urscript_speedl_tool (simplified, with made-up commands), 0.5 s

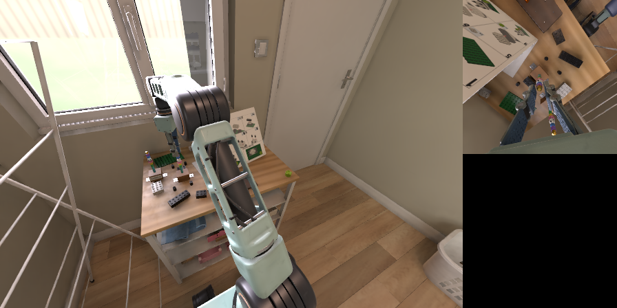R -254 417 574, 0 100 0, -6 0 -100, 21. Base. Camera 596, 0 60 80, 100 0 0

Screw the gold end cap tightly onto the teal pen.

speedl(in_tool([0.002, 0.000, -0.006, 0.00, 0.00, -2.08]), a=5)
rq_move(216)
set_base([0.000, 0.000, 0.000])
